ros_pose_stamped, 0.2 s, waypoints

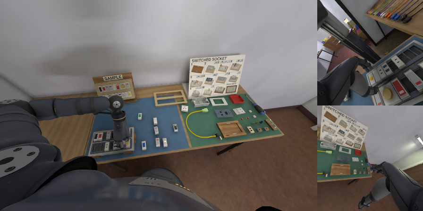R 359 -470 352, 0 0 -100, 97 -25 0, 96, tips 15 -12 123, 21 106 124, 4 106 125, -13 107 122, -28 104 102. L 274 254 73, 1 -2 -100, 94 35 0, 53, tips 15 -12 125, 24 -80 126, 6 -80 126, -10 -41 59, -22 -41 54. Base. Camera 121 17 656, 59 14 -80, 23 -97 0
right_pose: {position: {x: 0.3586, y: -0.4701, z: 0.3519}, orientation: {x: 0.789, y: 0.614, z: 0.001, w: 0.001}}
right_gripper: {position: 0.0960}
right_thumb: {thumb_x: 0.0149, thumb_y: -0.0120, thumb_z: 0.1231}
right_index: {index_x: 0.0211, index_y: 0.1056, index_z: 0.1242}
right_middle: {middle_x: 0.0040, middle_y: 0.1063, middle_z: 0.1253}
right_ring: {ring_x: -0.0125, ring_y: 0.1067, ring_z: 0.1216}
right_little: {little_x: -0.0281, little_y: 0.1044, little_z: 0.1022}
left_pose: {position: {x: 0.2740, y: 0.2537, z: 0.0726}, orientation: {x: 0.570, y: 0.822, z: -0.006, w: 0.010}}
left_gripper: {position: 0.0534}
left_thumb: {thumb_x: 0.0152, thumb_y: -0.0120, thumb_z: 0.1248}
left_index: {index_x: 0.0237, index_y: -0.0804, index_z: 0.1257}
left_middle: {middle_x: 0.0062, middle_y: -0.0804, middle_z: 0.1260}
left_ring: {ring_x: -0.0096, ring_y: -0.0408, ring_z: 0.0593}
left_little: {little_x: -0.0217, little_y: -0.0407, little_z: 0.0536}
base: {forward: 0.0000, left: 0.0000, turn_left: 0.000}

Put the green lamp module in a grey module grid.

right_pose: {position: {x: 0.3596, y: -0.4710, z: 0.3514}, orientation: {x: 0.787, y: 0.617, z: 0.001, w: 0.001}}
left_pose: {position: {x: 0.3280, y: 0.2468, z: 0.0815}, orientation: {x: 0.568, y: 0.823, z: -0.017, w: 0.003}}
left_gripper: {position: 0.0548}
left_thumb: {thumb_x: 0.0152, thumb_y: -0.0122, thumb_z: 0.1248}
left_index: {index_x: 0.0237, index_y: -0.0813, index_z: 0.1257}
left_middle: {middle_x: 0.0062, middle_y: -0.0813, middle_z: 0.1259}
left_ring: {ring_x: -0.0097, ring_y: -0.0404, ring_z: 0.0639}
left_little: {little_x: -0.0208, little_y: -0.0393, little_z: 0.0549}
base: {forward: -0.0001, left: 0.0000, turn_left: -0.002}
